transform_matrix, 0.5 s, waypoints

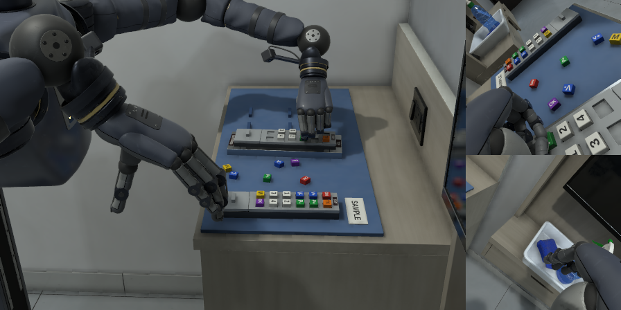R 316 -349 261, 0 0 -100, 100 0 0, 96, tips 15 -12 123, 21 106 124, 4 106 125, -13 107 122, -28 104 102. L 550 251 40, 0 -4 -100, 11 99 -4, 0, tips 17 -40 104, 20 -51 105, 7 -44 74, -10 -40 66, -21 -39 59. Base. Camera 403 -959 643, -1 89 -47, 100 0 -3
right matrix: 0.000 1.000 0.003 0.316 1.000 0.000 0.002 -0.349 0.002 0.003 -1.000 0.261; gripper: 0.096; thumb: 0.015 -0.012 0.123; index: 0.021 0.106 0.124; middle: 0.004 0.106 0.125; ring: -0.013 0.107 0.122; little: -0.028 0.104 0.102
left matrix: -0.994 0.111 0.005 0.550 0.111 0.993 -0.045 0.251 -0.010 -0.044 -0.999 0.040; gripper: 0.000; thumb: 0.017 -0.040 0.104; index: 0.020 -0.051 0.105; middle: 0.007 -0.044 0.074; ring: -0.010 -0.040 0.066; little: -0.021 -0.039 0.059
base: 0.000 0.000 0.000

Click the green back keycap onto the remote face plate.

right matrix: 0.000 1.000 -0.001 0.319 1.000 0.000 0.000 -0.347 0.000 -0.001 -1.000 0.260
left matrix: -0.993 0.122 -0.006 0.549 0.122 0.992 -0.035 0.254 0.002 -0.035 -0.999 0.029; gripper: 0.001; thumb: 0.017 -0.036 0.107; index: 0.019 -0.055 0.108; middle: 0.006 -0.043 0.074
